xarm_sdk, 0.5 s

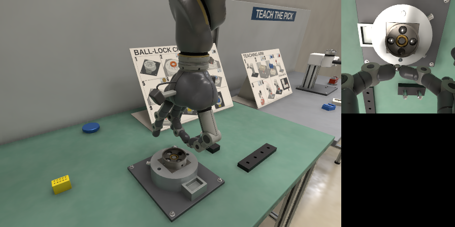R 559 77 84, 0 0 -100, 97 25 0, 5, tips 0 -17 158, 30 96 176, 0 12 160, -30 95 176. Base. Camera 232 264 337, 83 -35 -43, -39 -92 1
arm.set_servo_cartesian([559.2, 77.2, 84.4, 179.9, 0.0, 104.7])
arm.set_gripper_position(28)
arm.move_thumb(0.0, -16.6, 157.9)
arm.move_index(30.3, 95.6, 176.1)
arm.move_middle(0.0, 11.8, 160.2)
arm.move_ring(-30.3, 94.6, 176.2)
base.move(0.0, 0.0, 0.0)

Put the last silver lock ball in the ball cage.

arm.set_servo_cartesian([560.3, 98.5, 70.6, 179.9, 0.0, 105.2])
arm.set_gripper_position(0)
arm.move_thumb(0.0, -12.5, 155.5)
arm.move_index(30.3, 95.2, 176.3)
arm.move_middle(0.0, 3.9, 156.1)
arm.move_ring(-30.3, 94.2, 176.4)
